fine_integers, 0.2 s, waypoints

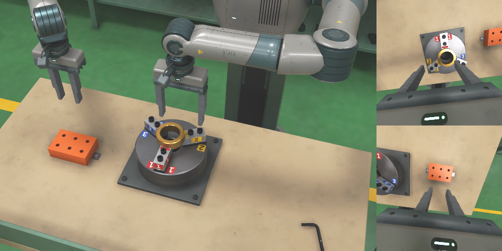R 548 -446 192, 0 0 -100, 0 -100 0, 44. L 542 -112 211, 0 0 -100, -1 -100 0, 98. Base. Camera 1361 171 1137, -63 -20 -75, -30 95 -1
54755,-44588,19247,-31386,34,-32,4370,54182,-11181,21075,31405,-115,35,9830,0,0,0

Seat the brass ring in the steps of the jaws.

54786,-44530,19277,-31397,35,-28,4370,53140,-4202,22883,31432,-105,-47,9830,-17,-3,-3
